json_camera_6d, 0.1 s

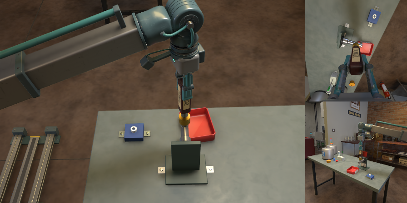R 82 -31 939, 7 69 73, -31 -68 67, 27. Base. Camera 919, -7 -69 -72
{"arm": {"position": [0.082, -0.031, 0.939], "rotation": [-0.950, 0.266, -0.166, -0.306, -0.678, 0.668], "gripper": 0.027}, "base": [0.000, 0.000, 0.000]}

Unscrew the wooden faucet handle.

{"arm": {"position": [0.082, -0.031, 0.939], "rotation": [-0.574, 0.619, -0.535, -0.816, -0.380, 0.436], "gripper": 0.000}, "base": [0.000, 0.000, 0.000]}
